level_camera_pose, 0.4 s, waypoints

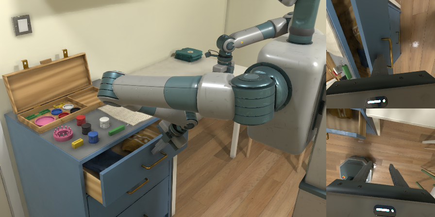R 288 667 1427, 0 100 -1, 63 1 78, 66. L -25 809 1160, -48 81 32, 63 58 -52, 0. Base. Camera 1548, 0 46 89, 100 -1 0
R572667607500600499563501578066 L494702540452581532563558448000 B500500500

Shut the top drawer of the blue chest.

L484703547449578538560563451000
